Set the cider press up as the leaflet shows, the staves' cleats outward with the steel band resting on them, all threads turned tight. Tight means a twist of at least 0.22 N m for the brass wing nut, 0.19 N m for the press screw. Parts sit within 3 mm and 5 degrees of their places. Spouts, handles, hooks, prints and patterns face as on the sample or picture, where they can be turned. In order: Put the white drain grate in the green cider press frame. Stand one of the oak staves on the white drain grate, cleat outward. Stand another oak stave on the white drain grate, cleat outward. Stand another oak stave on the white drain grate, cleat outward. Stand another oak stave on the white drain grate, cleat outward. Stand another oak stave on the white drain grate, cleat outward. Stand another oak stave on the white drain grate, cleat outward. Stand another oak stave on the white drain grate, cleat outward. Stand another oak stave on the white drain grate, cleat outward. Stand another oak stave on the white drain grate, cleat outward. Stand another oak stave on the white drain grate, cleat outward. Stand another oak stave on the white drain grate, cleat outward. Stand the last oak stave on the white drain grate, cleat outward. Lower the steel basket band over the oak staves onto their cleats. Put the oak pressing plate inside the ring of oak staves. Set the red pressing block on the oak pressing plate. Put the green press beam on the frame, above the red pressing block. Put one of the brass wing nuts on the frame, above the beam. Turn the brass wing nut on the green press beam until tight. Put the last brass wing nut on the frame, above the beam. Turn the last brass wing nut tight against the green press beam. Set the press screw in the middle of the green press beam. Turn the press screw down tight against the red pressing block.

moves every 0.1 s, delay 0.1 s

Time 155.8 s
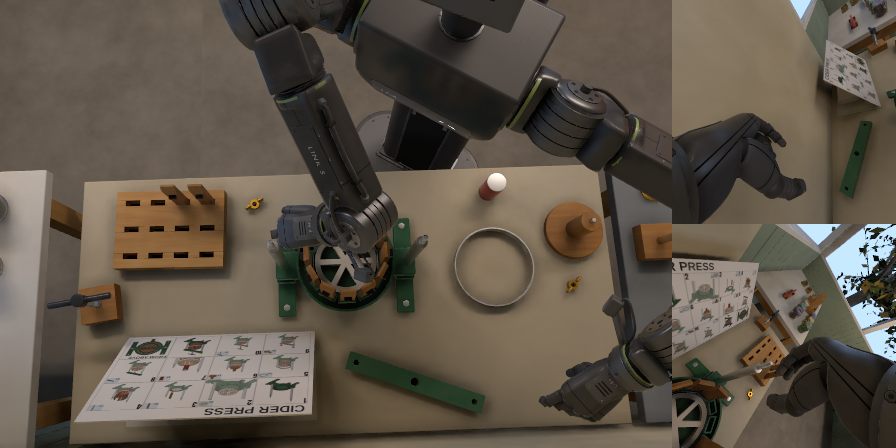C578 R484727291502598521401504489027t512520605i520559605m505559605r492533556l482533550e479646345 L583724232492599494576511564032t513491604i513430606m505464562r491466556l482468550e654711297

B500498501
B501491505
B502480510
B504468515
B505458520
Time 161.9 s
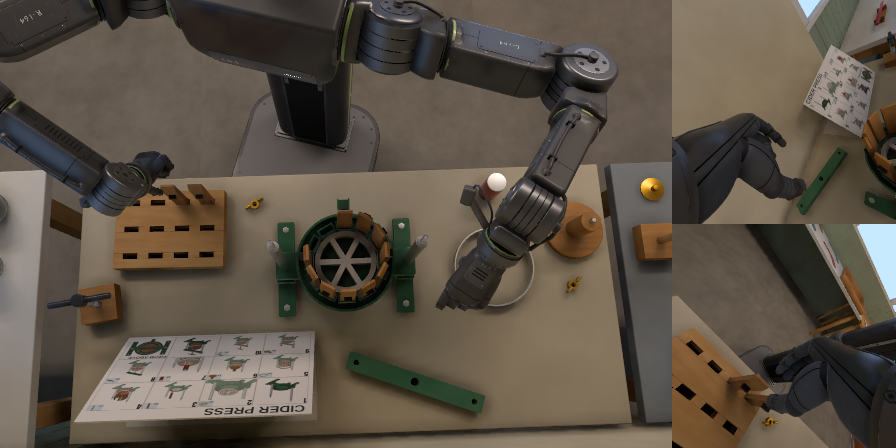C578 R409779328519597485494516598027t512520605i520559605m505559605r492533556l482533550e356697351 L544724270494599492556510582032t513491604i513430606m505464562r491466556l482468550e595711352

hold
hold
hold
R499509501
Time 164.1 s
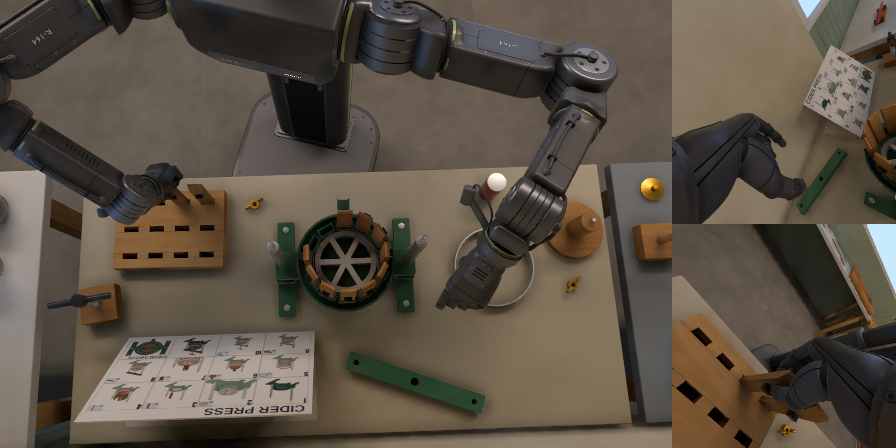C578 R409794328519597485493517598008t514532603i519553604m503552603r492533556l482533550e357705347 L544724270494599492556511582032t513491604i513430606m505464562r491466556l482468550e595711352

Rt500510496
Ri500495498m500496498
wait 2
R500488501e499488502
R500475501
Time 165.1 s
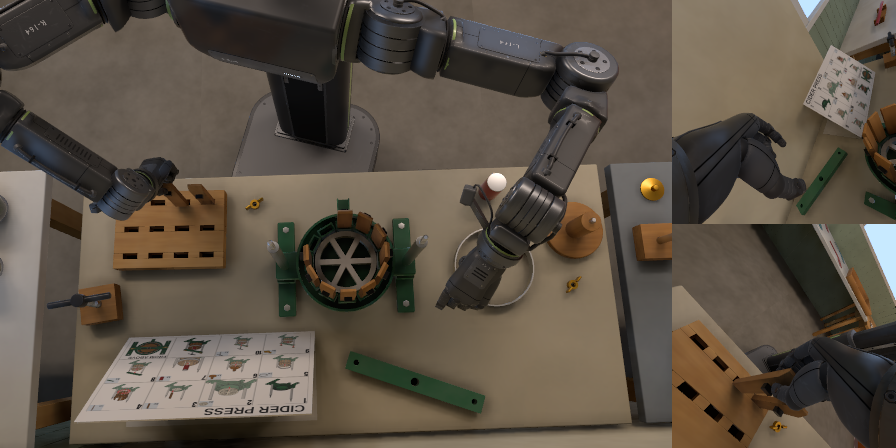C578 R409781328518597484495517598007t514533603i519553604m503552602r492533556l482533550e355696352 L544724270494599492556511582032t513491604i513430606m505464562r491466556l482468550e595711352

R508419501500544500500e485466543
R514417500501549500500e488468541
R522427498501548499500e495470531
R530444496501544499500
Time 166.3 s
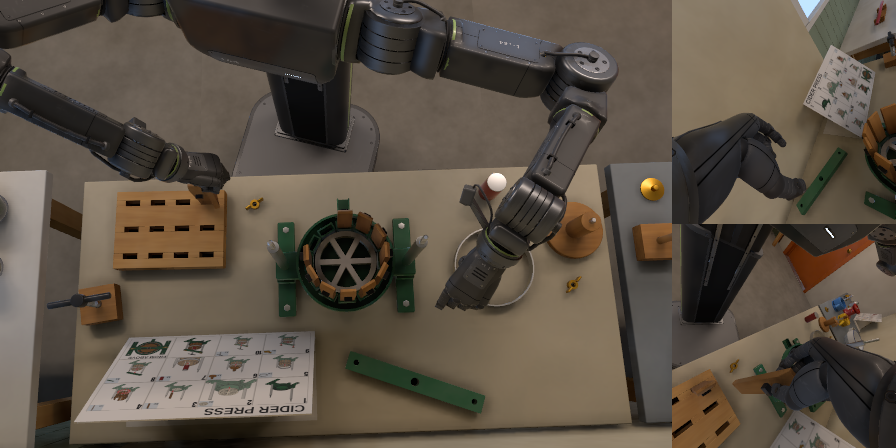C578 R441759321485597480596519519007t514533603i519553604m503552602r492533556l482533550e370673345 L544724270494599492556510582032t513491604i513430606m505464562r491466556l482468550e595711352

R554522492500534497500e547512456
R557517490500536498500e539531456
R565507485499541498500e547534457
R573497481498547498500e563527460
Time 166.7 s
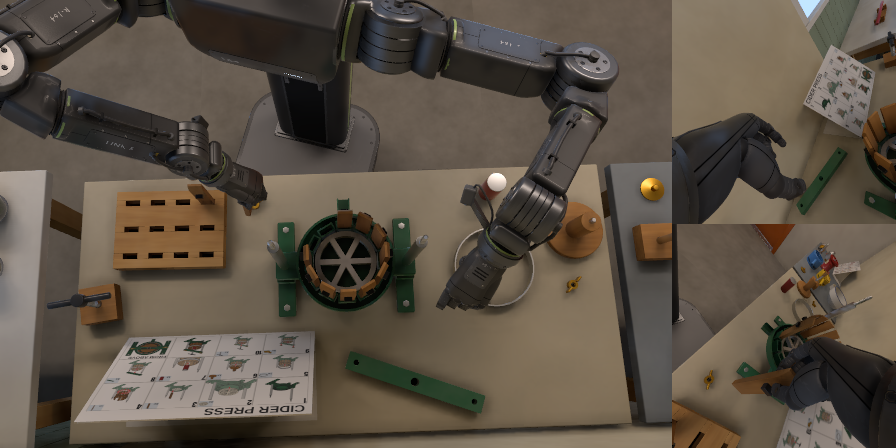C578 R458766318478597487596520482007t514533602i519553604m503552602r492533556l482533550e386678331 L544724270494599492556510582032t513491604i513430606m505464562r491466556l482468550e595711352

R579489480497551498500e577518466
R578486480497551498500e578522472
R566490485498543498500e567528479
R550498489498532498500e548536484
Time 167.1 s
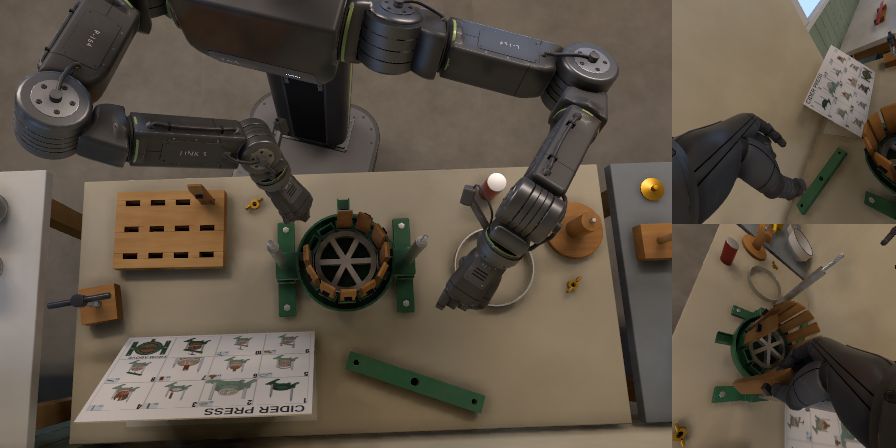C578 R482763312474597499573519434007t514533602i519553604m503552602r492533556l482533550e410685322 L544724270494599492556510582032t513491604i513430606m505464562r491466556l482468550e595711352

R530510494499519498500e531537489
R515518498499510499500e515537492
R506518500e506528495
Re500519497
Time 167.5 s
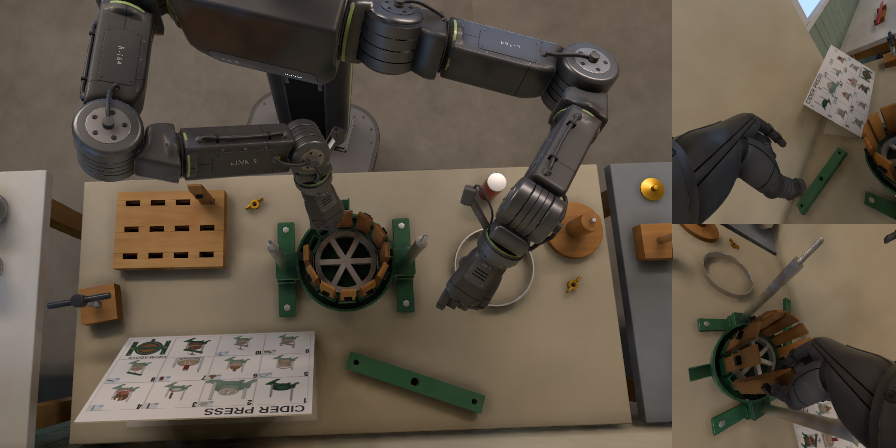C578 R492766310476597504557517419007t514533602i519553604m503552602r492533556l482533550e417697319 L544725270494599492556510582032t513491604i513430606m505464562r491466556l482468550e595711352

hold
hold
hold
hold
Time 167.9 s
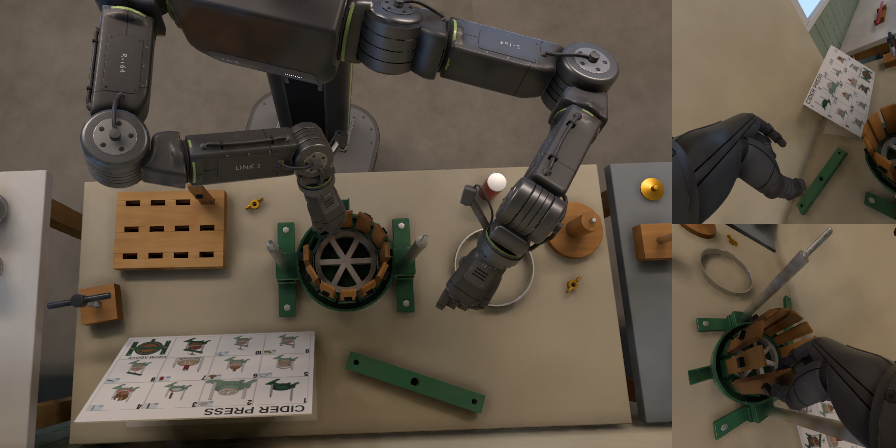C578 R492768310476597504556517419007t514533602i519553604m503552602r492533556l482533550e417699318 L544724270494599492556511582032t513491604i513430606m505464562r491466556l482468550e595711352

R500501502498499499500
R500501502496498497500
R500502502495498496500e492509499
R499503502
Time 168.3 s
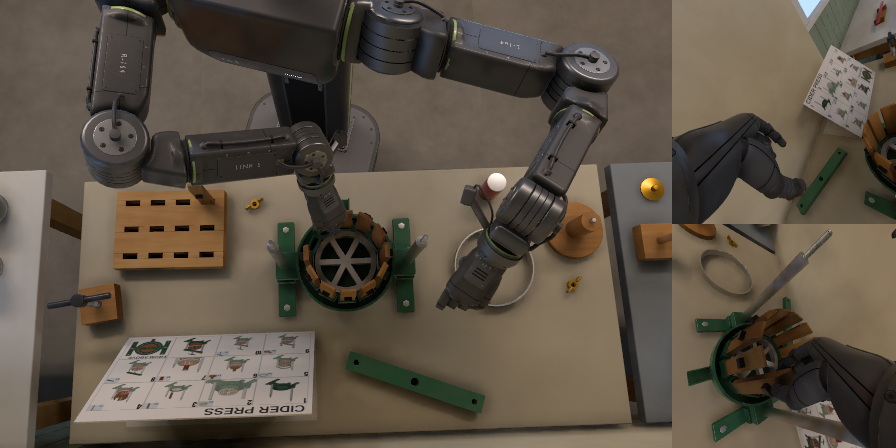C578 R493768310478597501557514419007t514533602i519553604m503552602r492533556l482533550e416700318 L544724270494599492556511582032t513491604i513430606m505464562r491466556l482468550e595711352

R499504502e494514499
R500506501e496513499
R500507501e498513500
R500508501e499510500 Le500500500
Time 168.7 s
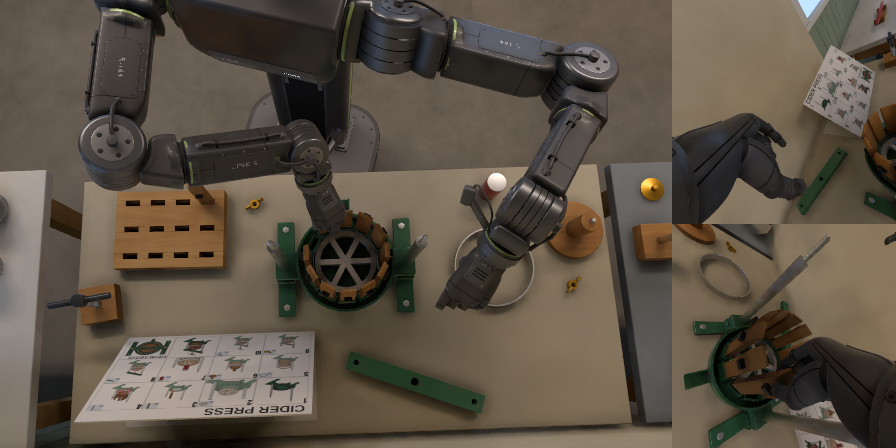C578 R493769310480598499558511419007t514533602i519553604m503552602r492533556l482533550e415704318 L544724270494599492556511582032t513491604i513430606m505464562r491466556l482468550e595711352

R499508502e499511499
R499507502 Le500498501
R499509502
R499509501
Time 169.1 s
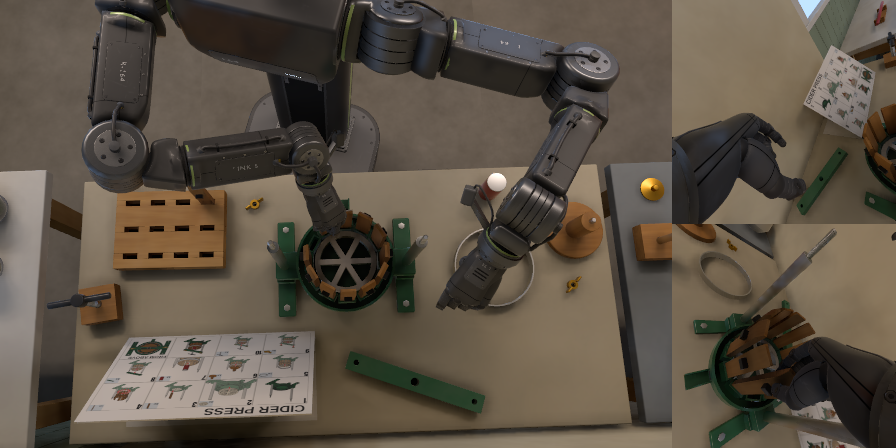C578 R493771310480598499558511419007t514533602i519553604m503552602r492533556l482533550e415708318 L544724270494599492556511582032t513491604i513430606m505464562r491466556l482468550e595711352

R499508501
R499508501e498508500
R499508501e499510500
R500508501e499511500 Le500500501
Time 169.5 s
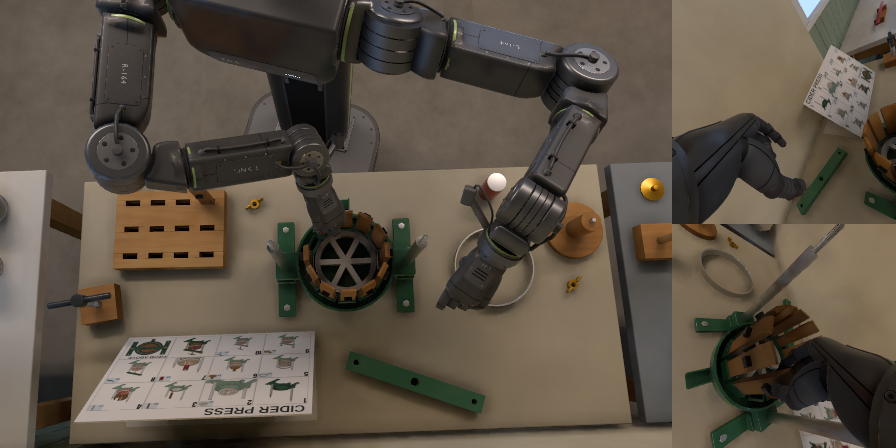C578 R493774310479598499558511419007t514533602i519553604m503552602r492533556l482533550e415710318 L544725270494599492556511582032t513491604i513430606m505464562r491466556l482468550e595712351

R500508501e500511501
R500508501e500510501
R499509502e500510501
hold
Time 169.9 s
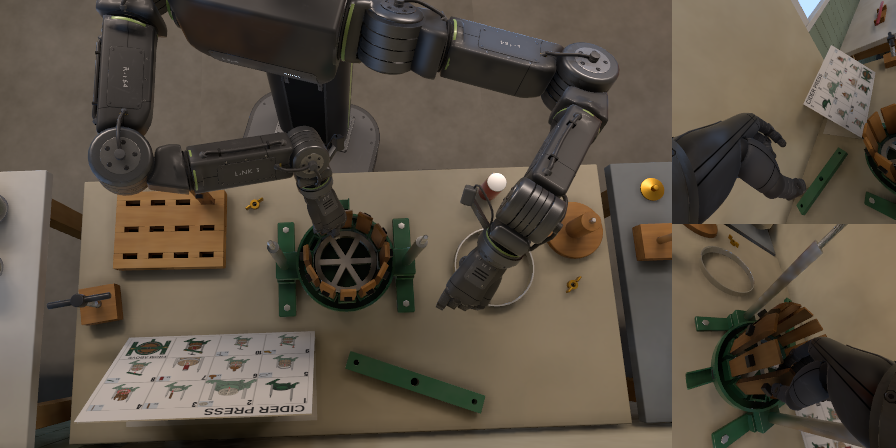C578 R493776310479598499558511419007t514533602i519553604m503552602r492533556l482533550e415714318 L544724270494599491556511582032t513491604i513430606m505464562r491466556l482468550e595711352

hold
hold
Rt500507498i500496499m500497499
R499500501t500503499i500498500m500499500
R499489501t500499500i500501500m500501500e497500500
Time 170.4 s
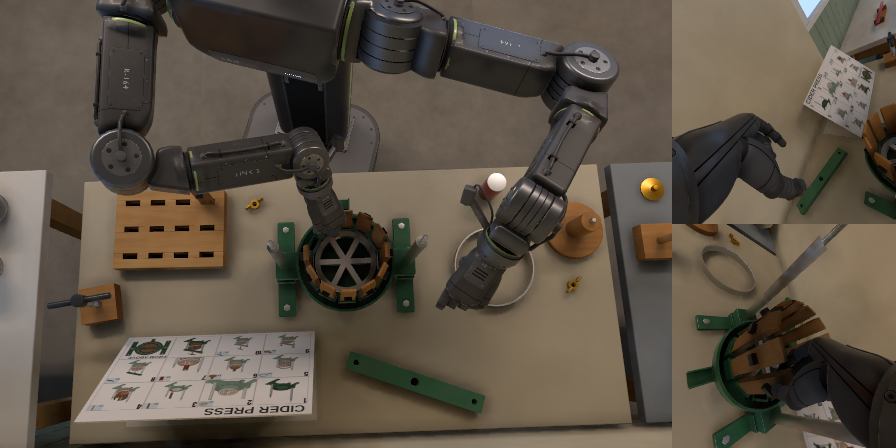C578 R493777310479598499558511419007t514533603i519553604m503552602r492533556l482533550e414715318 L544724270494599492556511582032t513491604i513430606m505464562r491466556l482468550e595711352

R499474501500498500500t500499500
R499459501500493500500t500498500i500502500m500502500
R499447501499484500500t500498500i500503500m500502500
R495434503499471499500t500497500i500504500m500503500e473450504
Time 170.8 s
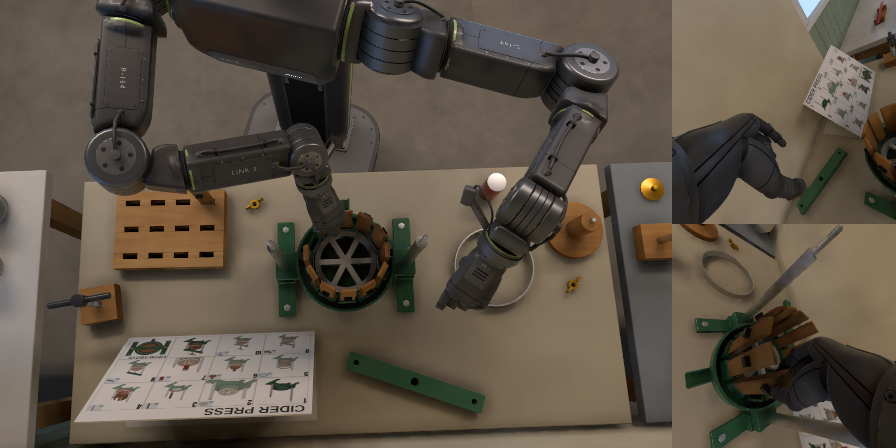C578 R493769310480598498562511422011t514531603i520555604m503554603r492533556l482533550e412710318 L544724270494599492556511582032t513491604i513430606m505464562r491466556l482468550e595711352

R490424504498459499500t500492501m501504501e463435511
R480420507498451498500t499491501i500502501m501503502e451439518
R470424509498448498500t499492501m502503502e443461522
R458440511499449497500e437488524
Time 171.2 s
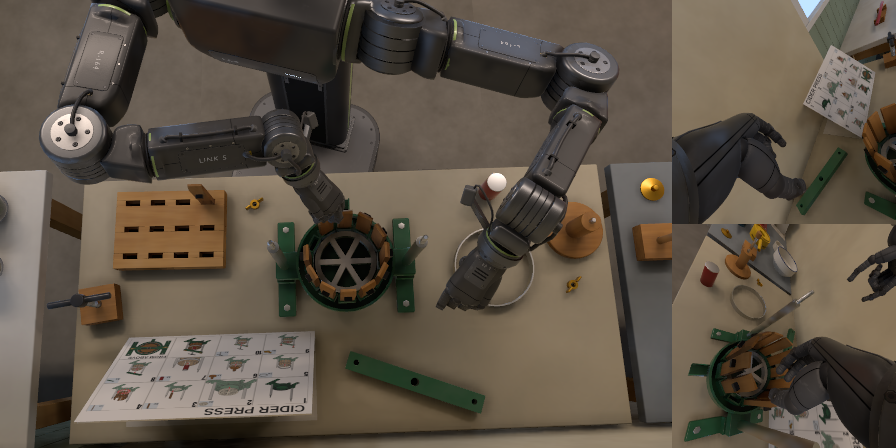C578 R489745310483598488589510456023t513523604i520559605m504558604r492533556l482533550e398692322 L544725270494599492556511582032t513491604i513430606m505464562r491466556l482468550e595711352

R446461513499451497500e435510526
R434486516500450497500t500498500i500501500e433529530
R425506519500448497500e435541535
R421525522501445497500e440550538
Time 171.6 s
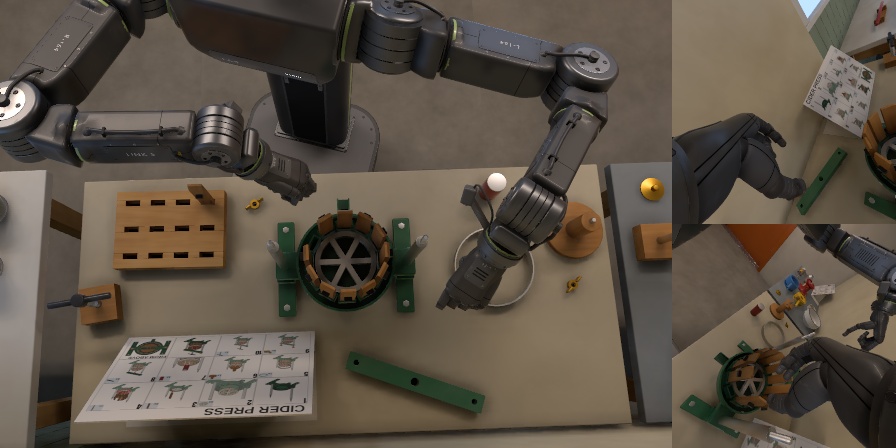C578 R472733314495598480599507510027t513520604i520559605m505559605r492533556l482533550e376699331 L544725270494599492556511582032t513491604i513430606m505464562r491466556l482468550e595711352

R421538524501443498500e449540540
R424549525502443498500e458522539
R428556525502443498500e469506533
R433561523503443498500e479496523
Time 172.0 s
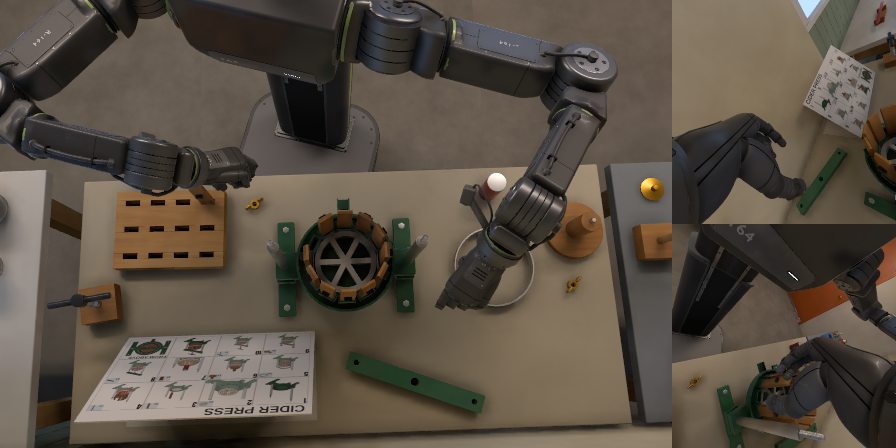C578 R447744320510598482575505566028t513519604i520560605m505559605r492533556l482533550e360708344 L543724270494599492556511582032t513491604i513430606m505464562r491466556l482468550e595711352

R438565522503443498500e491488511 Le501497501
R448570519503444499500e506483494
R458571515503448499500e515484483
R472564510503459500500e523487475
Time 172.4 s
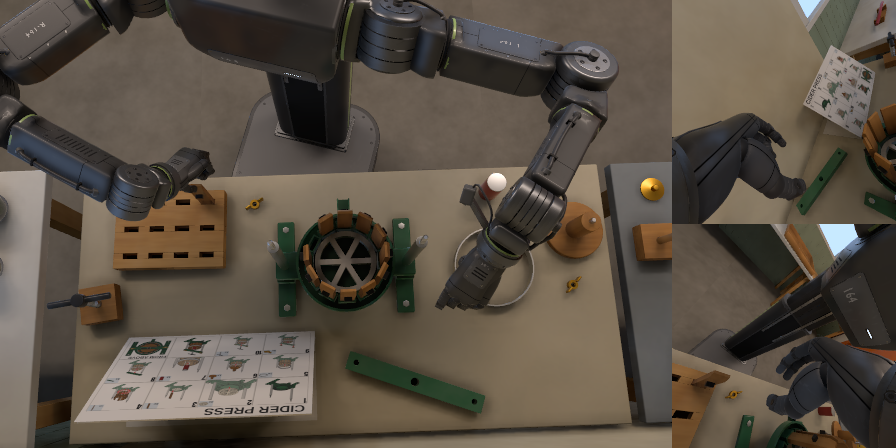C578 R429765327521598493522502598028t513519604i520560605m505559605r492533556l482533550e359705345 L543724270494599492556511582032t513491604i513430606m505464562r491466556l482468550e595711352

R483553506502472501500e524491475
R492535503e518494482
R496518502500493501500e512496489
Re505498496
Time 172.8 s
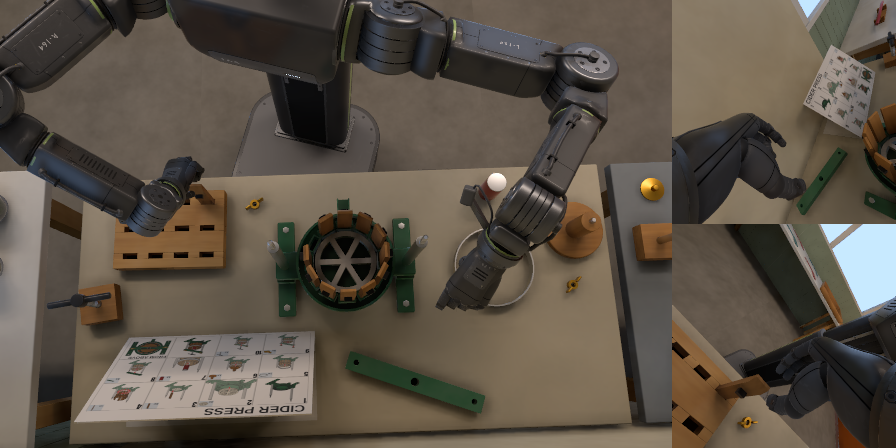C578 R424781328521598502491500600028t513519604i520560605m505559605r492533556l482533550e366703338 L544725270494599492556510582032t513491604i513430606m505464562r491466556l482468550e595711352

hold
hold
hold
R499509501
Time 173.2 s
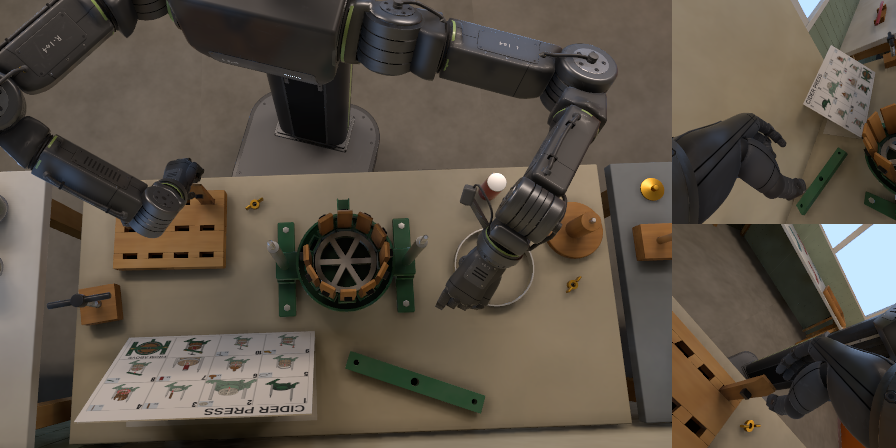C578 R423782328521598502490500599028t513519604i520560605m505559605r492533556l482533550e366702338 L544724270494599492556511582032t513491604i513430606m505464562r491466556l482468550e595712351

R499518501
R499525501
R500528501
R500527501
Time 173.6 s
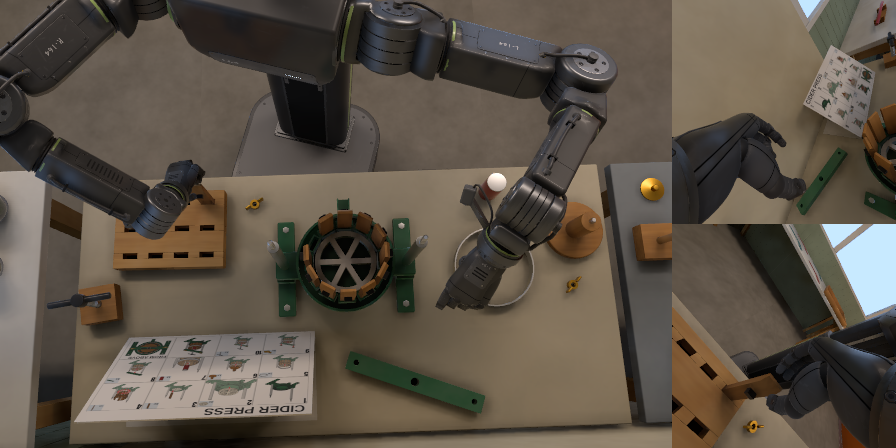C578 R423787328521598503490500599028t513519604i520560605m505559605r492533556l482533550e367707337 L544724270494599492556511582032t513491604i513430606m505464562r491466556l482468550e595712351

R500524501e507511494
R499517501e505507496
hold
hold
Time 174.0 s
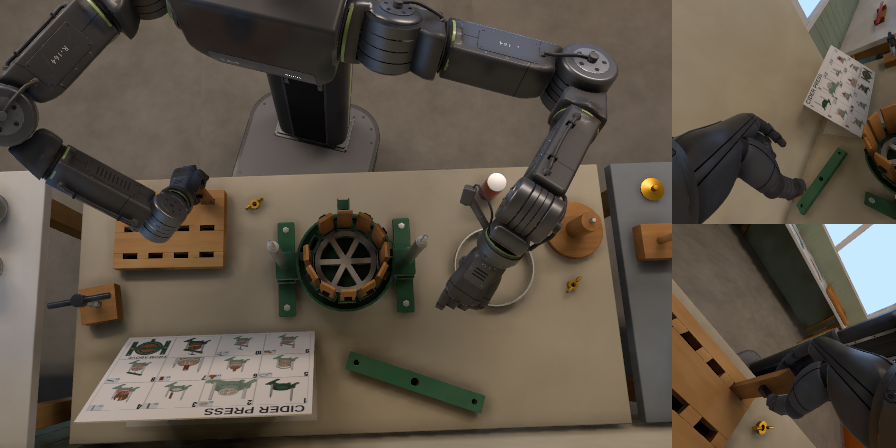C578 R423794328521598503490500599028t513519604i520560605m505559605r492533556l482533550e368710336 L544724270494599492556510582032t513491604i513430606m505464562r491466556l482468550e595711352

hold
hold
Rt500504500i498498500m499498500
Ri499497500m499495499
Rt500508499i500495499m499495498
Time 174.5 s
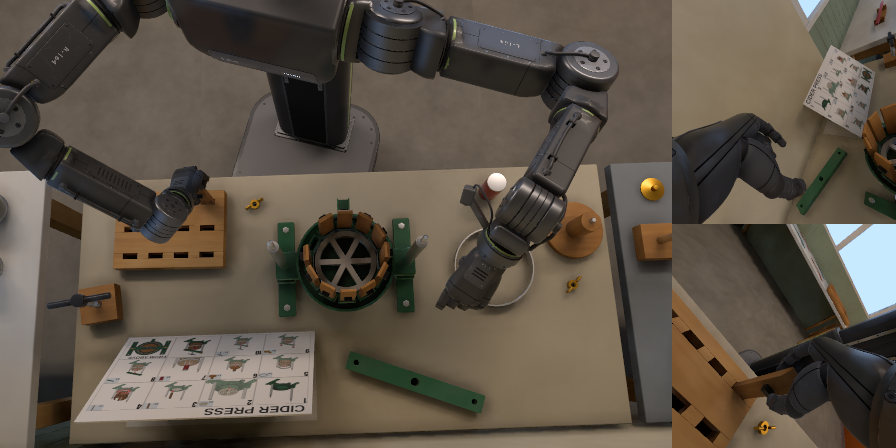C578 R423794328521598502490500599024t513521604i518558605m505557605r492533556l482533550e368710336 L544724270494599492556511582032t513491604i513430606m505464562r491466556l482468550e595711352

Rt501509499i501495499m499495498
Rt501508499i500495499m499495498
Rt501508499i499495499m499496498
Rt501508498i499495498m500496498
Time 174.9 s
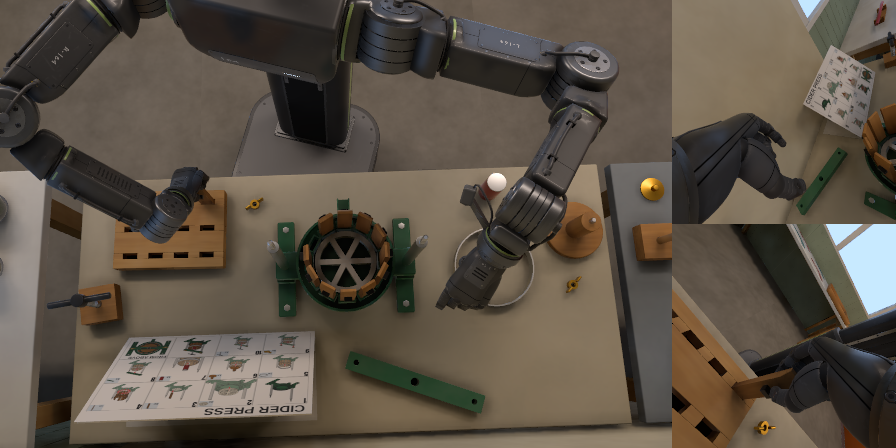C578 R423794328521598502490500599010t514530603i519553604m503551602r492533556l482533550e368710336 L544724270494599492556511582032t513491604i513430606m505464562r491466556l482468550e595711352

Rt501509498i500495499m500496498
Rt501510497i500495499
Rm500496498
hold
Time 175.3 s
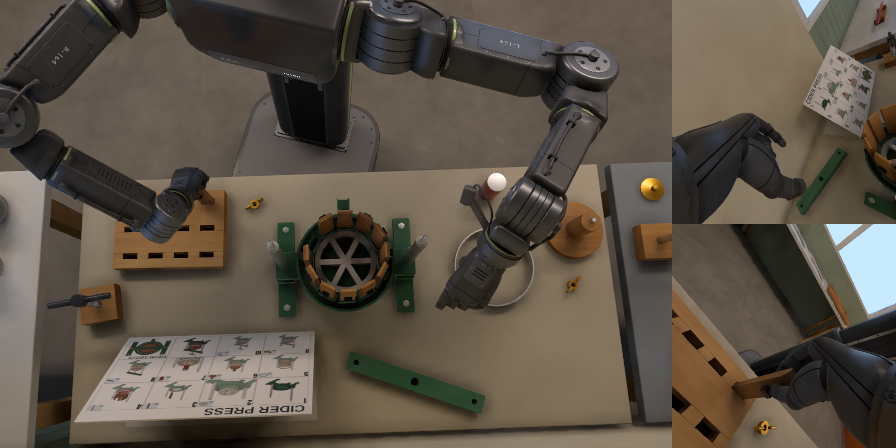C578 R423794328521598502490500599007t514532603i519552604m503550602r492533556l482533550e368710336 L544724270494599492556511582032t513491604i513430606m505464562r491466556l482468550e595711352

Ri499495498
Rt500509496
hold
R500494501
R500482501
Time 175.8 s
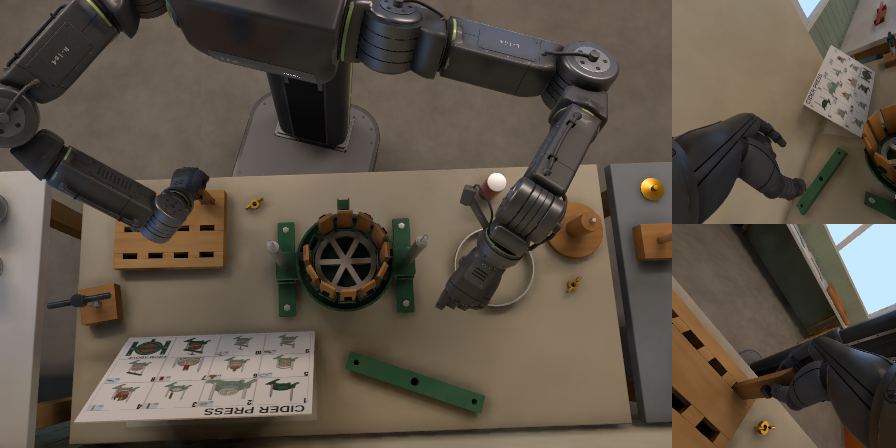C578 R423794328521598502490500599007t514532603i518552604m503550602r492533556l482533550e368710336 L544724270494599492556511582032t513491604i513430606m505464562r491466556l482468550e595711352

R500470501500503500500
R500461501500509500500e488475512
R500454502500520500500
R500447502500532500500
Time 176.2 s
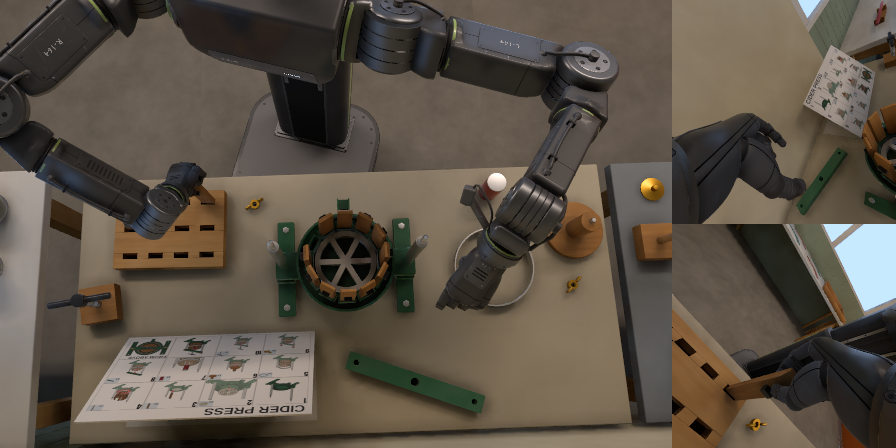C578 R423783328521598500499500600007t514532603i518552604m503550601r492533556l482533550e364703339 L544724270494599492556511582032t513491604i513430606m505464562r491466556l482468550e595711352

R501442501500543500500e470471541
R502439501501549500500e470470547
R505438500501552499500e472473550
R507439498501553499500e476473551
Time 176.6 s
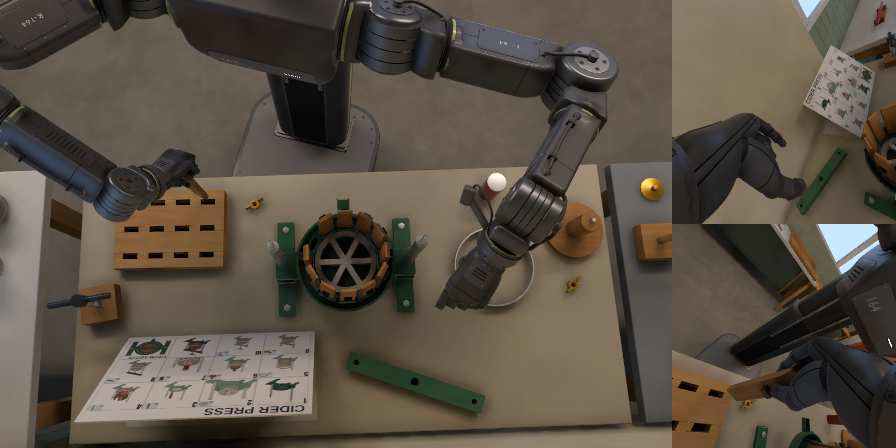C578 R424763328518598490547501588007t514532603i518552604m503550601r492533556l482533550e355693353 L543724270494599492556511582032t513491604i513430606m505464562r491466556l482468550e595711352

R509440497500553499500e482474548
R512441495500553499500e488473544
R516444491500553499500e495471536
R522449487500553499500e502469525
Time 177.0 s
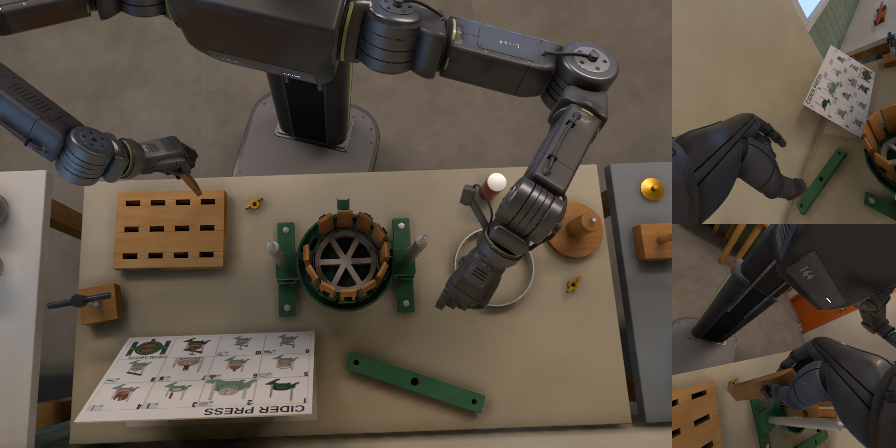C578 R427744326509598481589501546007t514532603i518552604m503550601r492533556l482533550e350684367 L543724270494599492556511582032t513491604i513430606m505464562r491466556l482468550e595711352

R529459483500553499500e512464510
R536472478500552498500e526451496
R544485474500549498500e543440481
R552495472499544498500e562434469
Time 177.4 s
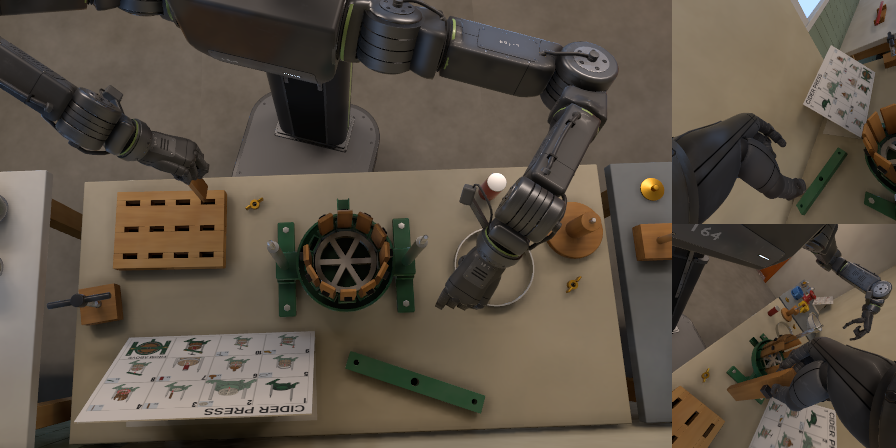C578 R437733319496598480599501489007t514532603i518552604m503550601r492533556l482533550e357670368 L543724270494599491556510582032t513491604i513430606m505464562r491466556l482468550e595711352

R561504472499534499500e574445456
R570512472499520498500e581461447
R576521474
R579529476e576503438
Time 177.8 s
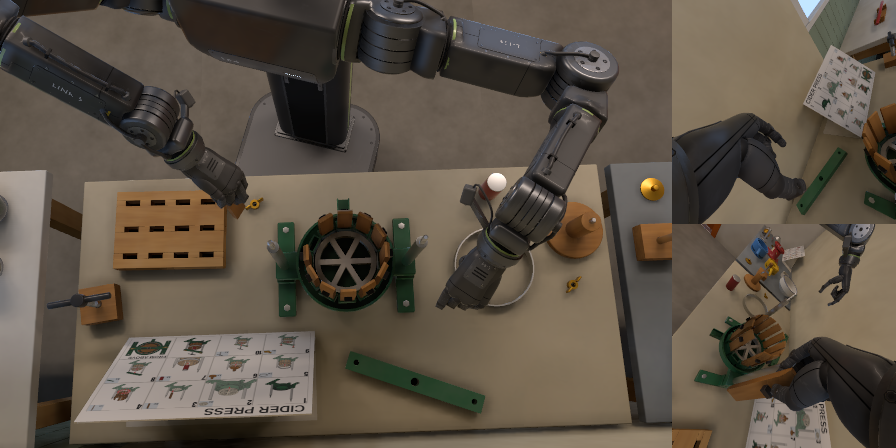C578 R458735310491598481592501460007t514532603i518552604m503550601r492533556l482533550e381655353 L544724270494599492556510582032t513491604i513430606m505464562r491466556l482468550e595711352

R575538479e558534432
R568547482e546554434
R553555485e536561443
R536561490
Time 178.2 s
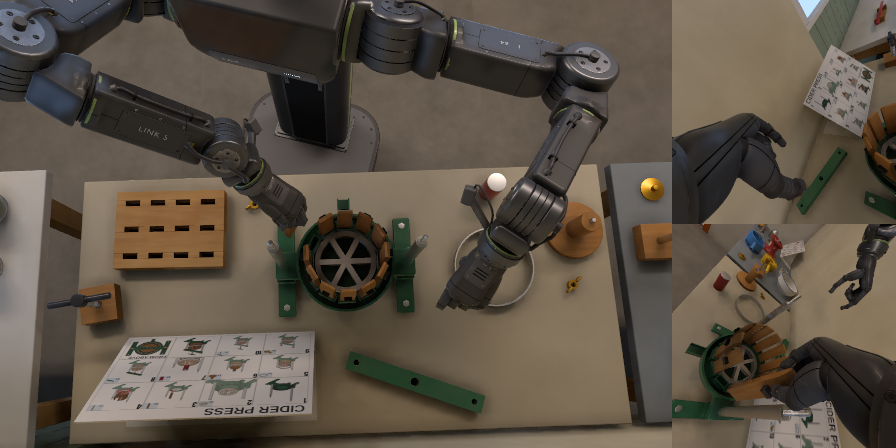C578 R480748303491598482592501460007t514532603i518552604m503550601r492533556l482533550e399667332 L544725270494599492556510582032t513491604i513430606m505464562r491466556l482468550e595711352

R520559496
R509552500
R503539501
R501523501
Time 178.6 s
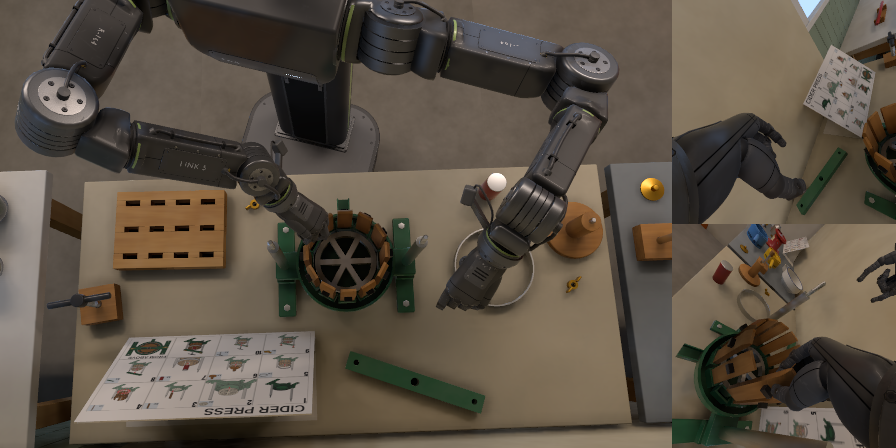C578 R485765302492598481592500460007t514532603i518552604m503550601r492533556l482533550e403683323 L544724270494599492556511582032t513491604i513430606m505464562r491466556l482468550e595711352

hold
hold
hold
hold
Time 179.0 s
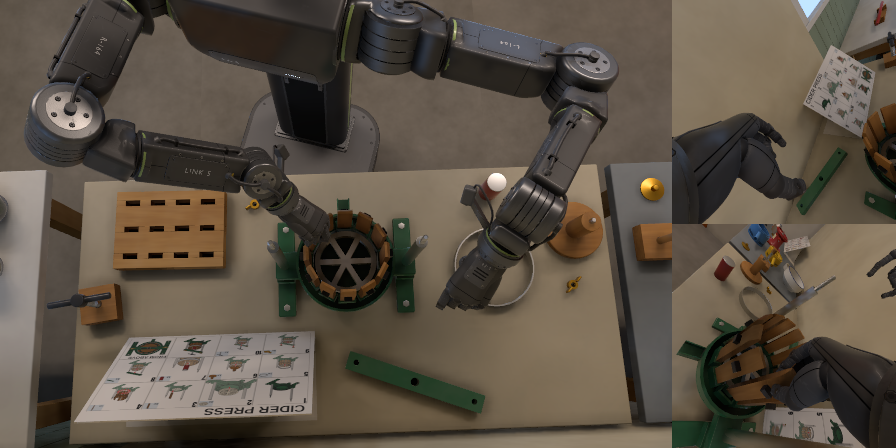C578 R485768302492598481592500460007t514532603i518552604m503550601r492533556l482533550e403686322 L544724270494599492556511582032t513491604i513430606m505464562r491466556l482468550e595711352

R499501502500499500500
R499502502501497501500
R499503502502494501500e500499500
R500504502
R500505501e496509498
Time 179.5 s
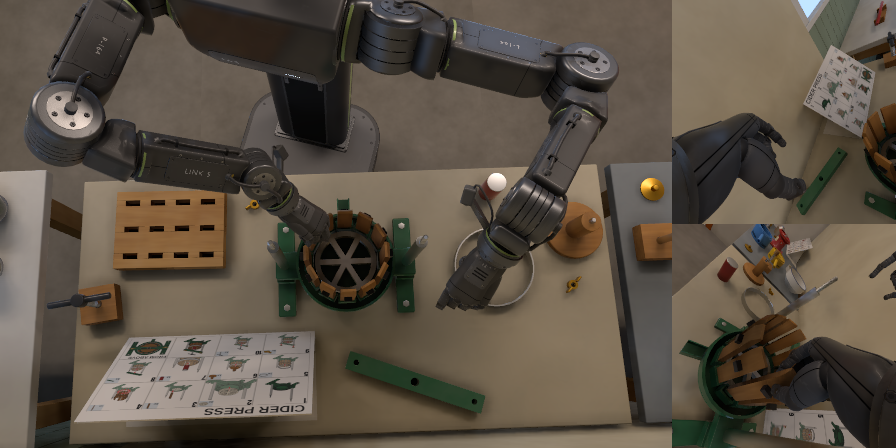C578 R485768302492598482593501464007t514532603i518552604m503550601r492533556l482533550e403686322 L544724270494599492556511582032t513491604i513430606m505464562r491466556l482468550e595711352

R499506501
R499507501
R499508501
R499508501
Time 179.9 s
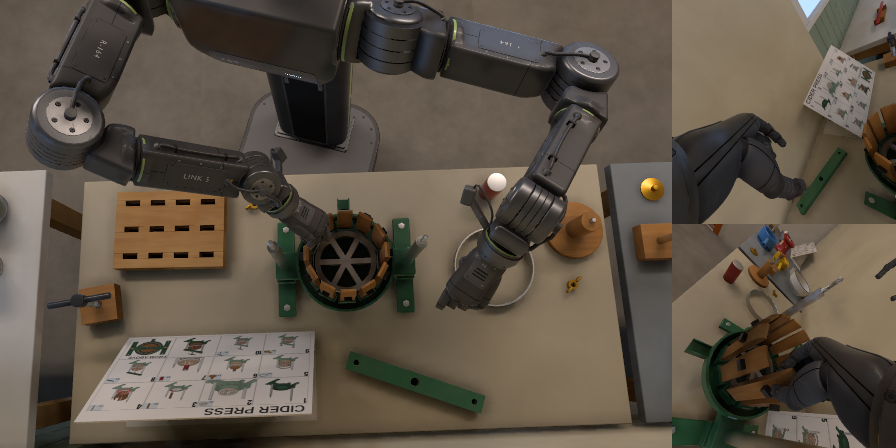C578 R485770302492598482594501465007t514532603i518552604m503550601r492533556l482533550e403689322 L544724270494599492556511582032t513491604i513430606m505464562r491466556l482468550e595711352

R499508502
R499508502
R500508501
R500508501e499511498
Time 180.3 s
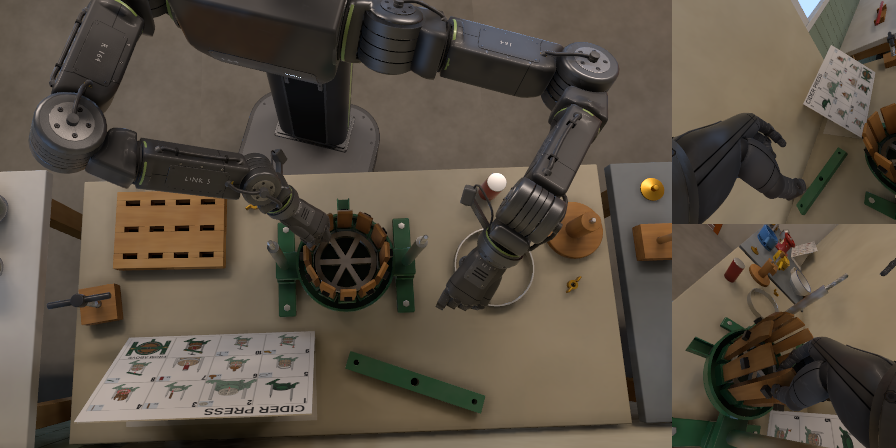C578 R485773302492598482594501465007t514532603i518552604m503550601r492533556l482533550e402692321 L544724270494599492556511582032t513491604i513430606m505464562r491466556l482468550e595711352

R500508501e498513498
R499508501
R499508501
R499508501
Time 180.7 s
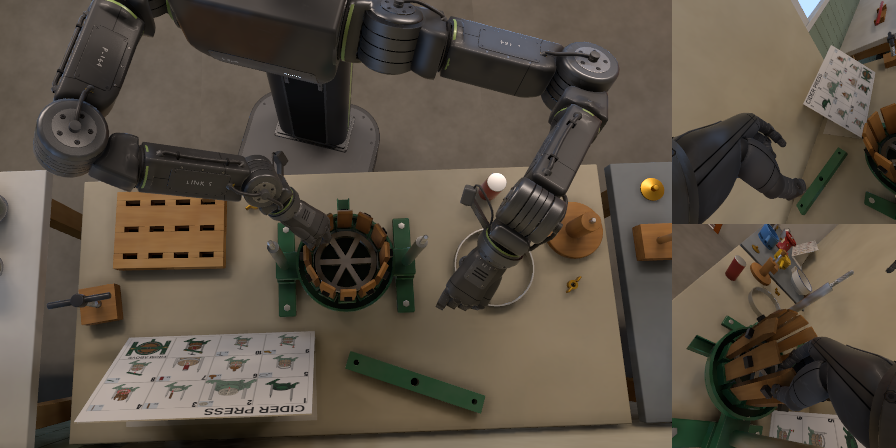C578 R486775302492598482594501465007t514532603i518552604m503550601r492533556l482533550e402695320 L544724270494599492556511582032t513491604i513430606m505464562r491466556l482468550e595711352

R499508501e498511499
R499507502
hold
hold
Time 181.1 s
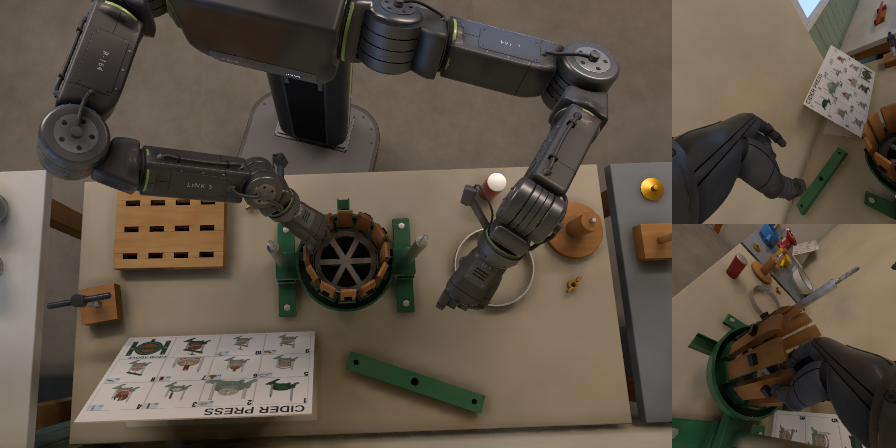C578 R485777302492598482594501465007t514532603i518552604m503550601r492533556l482533550e401698320 L544724270494599492556511582032t513491604i513430606m505464562r491466556l482468550e595711352

R500502501
R500502501
hold
Rt500507498i500496499m500497499
Rt500503499i500499500m500499500
R499500501t500499500i500501500m500501500
R499489501t500499500i500501500
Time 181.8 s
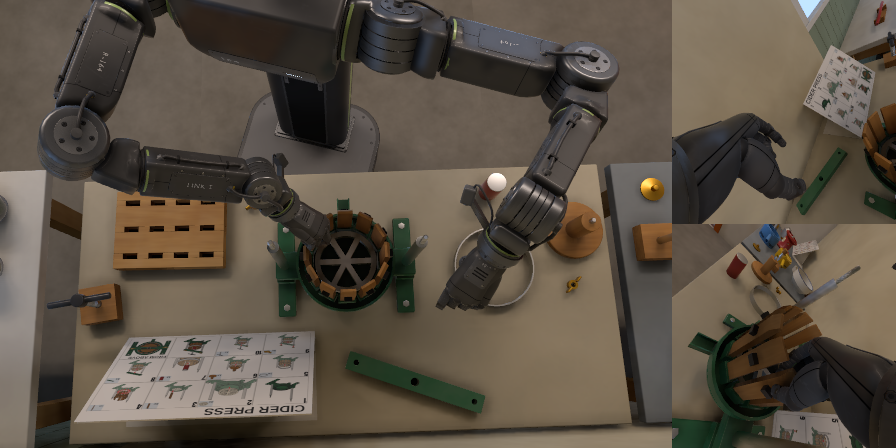C578 R485777302492598482594501465008t514531603i518553604m503551602r492533556l482533550e401699320 L544724270494599492556511582032t513491604i513430606m505464562r491466556l482468550e595711352

R499475501t500498500i500502500m500502500
R500459501t500498500i500502500m500502500
R500449502t500497500i500503500m500503500
R500443502t500493501i500503501m500504502e498449516
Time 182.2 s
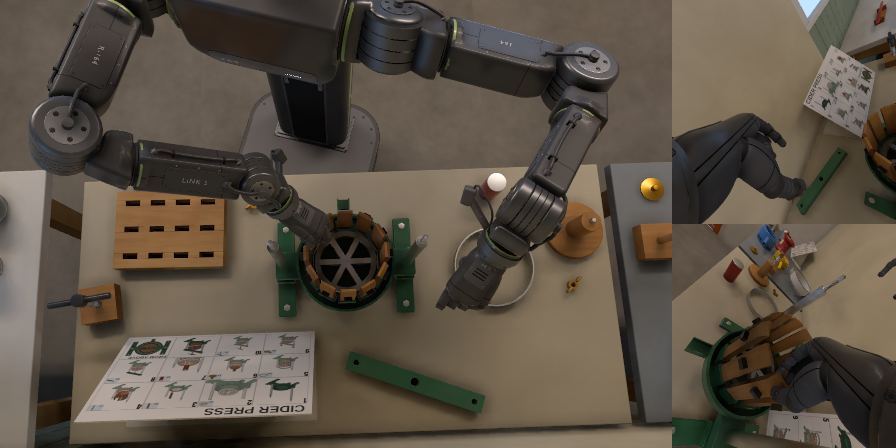C578 R486767302492598482594501465013t513529603i518555604m503553602r492533556l482533550e400690322 L544724270494599492556511582032t513491604i513430606m505464562r491466556l482468550e595711352

R499441501t499492501i501503501m501504503
R499440501t499493501i501503501m502504503
R499440502
R500441502m501502501
